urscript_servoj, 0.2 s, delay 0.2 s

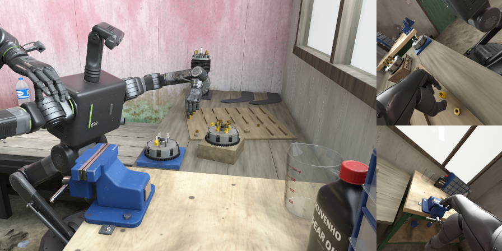R joints 140 90 -52 126 -80 103 -144, 328 -376 304, 35 0 -94, 94 1 35, 96, tips 15 -12 123, 21 106 124, 4 106 125, -13 107 122, -28 104 102. L joints 124 108 -96 110 125 -94 -71, 305 447 35, 0 0 -100, -21 98 0, 16, tips 15 -25 124, 15 -69 126, 7 -43 74, -10 -40 66, -21 -39 60. Torso joints 125. Base. Camera 1056 -906 541, -46 82 -34, 87 50 2
servoj([2.4455, 1.5781, -0.9084, 2.1942, -1.4014, 1.7913, -2.5103]) # right
rq_move(0) # right
set_thumb([0.015, -0.012, 0.123]) # right
set_index([0.021, 0.106, 0.124]) # right
set_middle([0.004, 0.106, 0.125]) # right
set_ring([-0.013, 0.107, 0.122]) # right
set_little([-0.028, 0.104, 0.102]) # right
servoj([2.1705, 1.8896, -1.6670, 1.9146, 2.1746, -1.6332, -1.2351]) # left
rq_move(212) # left
set_thumb([0.015, -0.025, 0.124]) # left
set_index([0.015, -0.069, 0.126]) # left
set_middle([0.007, -0.043, 0.074]) # left
set_ring([-0.010, -0.040, 0.066]) # left
set_little([-0.021, -0.039, 0.060]) # left
set_torso([0.125])
set_base([0.000, 0.000, 0.0000])

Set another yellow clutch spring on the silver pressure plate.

servoj([2.1694, 1.8888, -1.6691, 1.9138, 2.1740, -1.6302, -1.2368]) # left
rq_move(232) # left
set_thumb([0.015, -0.030, 0.124]) # left
set_index([0.015, -0.062, 0.125]) # left
set_middle([0.007, -0.043, 0.073]) # left
set_ring([-0.010, -0.041, 0.065]) # left
